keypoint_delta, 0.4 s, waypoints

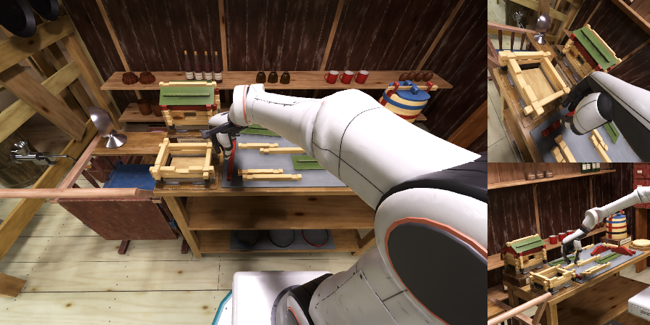R -72 512 516, -1 100 0, -51 0 86, 20, tips 21 46 177, 33 87 178, 9 87 178, -14 57 94, -30 55 85. Base. Camera 634, 0 74 67, 100 0 0

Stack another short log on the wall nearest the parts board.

R601518498485499489520500509t500500500i500500500m500500500r500500500l500500500 B500500500
